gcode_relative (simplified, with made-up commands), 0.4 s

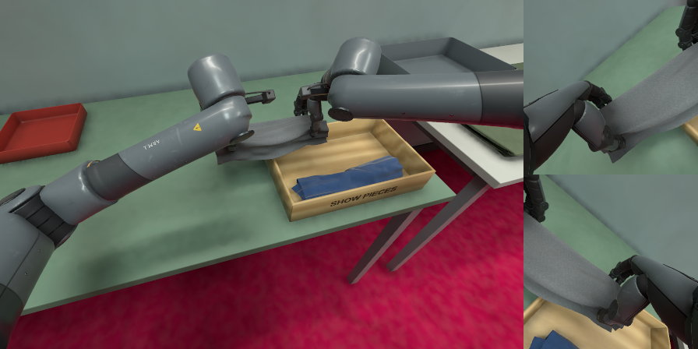R 648 -118 146, -1 1 -100, 96 27 -1, 59, tips 16 10 123, 27 86 125, 6 85 125, -15 79 121. L 594 83 146, -1 -2 -100, -96 -28 1, 59, tips 17 -8 124, 27 -83 124, 6 -83 125, -15 -76 121. Base. Head 0 49. Camera 129 0 534, 66 0 -75, 0 -100 0

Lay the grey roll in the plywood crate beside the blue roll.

T1 G91 G1 X0.0 Y0.0 Z0.0 A0.0 B0.0 C0.0 S44.2
T2 G91 G1 X0.0 Y0.0 Z0.0 A0.0 B0.0 C0.0 S44.2
M100 (base) 0.0 0.0 -2.9
